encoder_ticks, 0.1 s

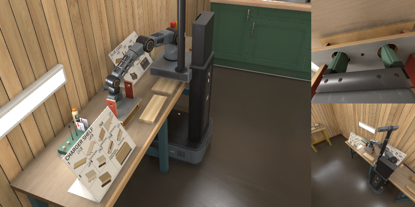R joints -74 71 47 0 62 -105, 236 596 76, 0 0 -100, -2 -100 0, 82. Torso joints 561. Base. Camera -689 1923 1305, 34 -71 -61, -92 -40 -5
1211,2860,2580,2048,2754,852,82,561,0,0,2048

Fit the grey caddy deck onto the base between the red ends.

1211,2860,2579,2049,2755,852,94,561,0,0,2048
